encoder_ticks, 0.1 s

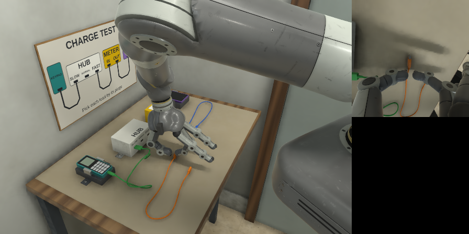R joints -64 69 -56 106 46 66 93, 511 159 29, -12 -12 -98, -69 -71 18, 9, tips 0 -17 158, 30 124 157, 0 15 160, -30 122 159. Torso joints 849. Base. Camera -57 481 591, 73 -42 -54, -51 -86 0
1314,2834,1413,3251,2568,2799,3109,9,0,-17,158,30,124,157,0,15,160,-30,122,159,849,0,0,2048

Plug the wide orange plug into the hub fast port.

1323,2842,1416,3235,2565,2803,3111,9,0,-17,158,30,124,157,0,15,160,-30,125,157,849,0,0,2048
